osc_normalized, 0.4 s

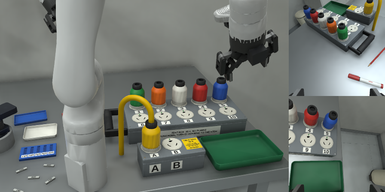R 382 -581 263, 53 8 -85, 68 -64 36, 85. L 360 12 261, 10 -66 -74, -99 2 -15, 85. Camera -339 -800 557, 71 53 -46, 60 -80 0

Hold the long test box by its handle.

[-0.056, 0.577, -0.032, -0.056, 0.208, 0.177, -1.00, -0.273, -0.347, -0.188, 0.115, -0.189, -0.263, -0.91]
